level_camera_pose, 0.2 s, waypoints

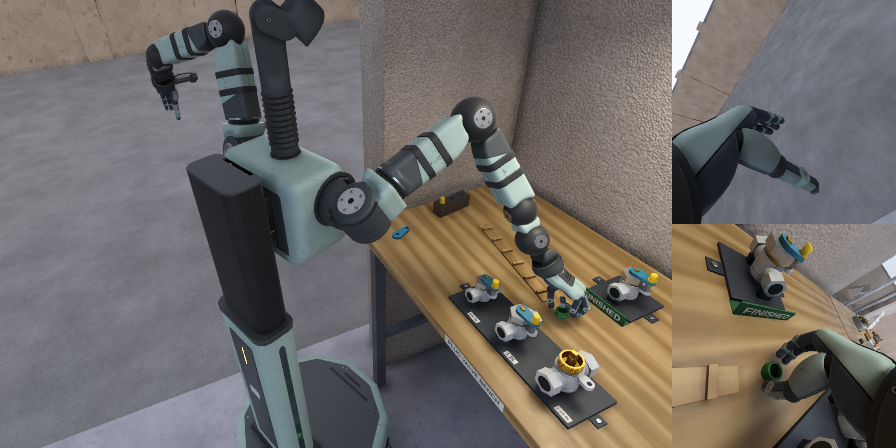R 479 786 716, 1 100 0, 84 -1 -54, 36, tips 13 15 104, 20 64 105, 5 64 105, -8 34 56. L -548 491 1354, -2 100 2, 41 2 -91, 81, tips 13 10 103, 18 -89 104, 3 -89 105, -11 -90 102. Base. Camera 810, -4 58 81, 100 7 0
R620697429501600500584499446036t500500500i500500500m500500500r500500500 L363623589498600502541502409081t500500500i500500500m500500500r500500500 B500500500

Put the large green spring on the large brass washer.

R620698429501600500584499446030t500505500i500495500m500496500r499500500 L363623589498600502541503409081
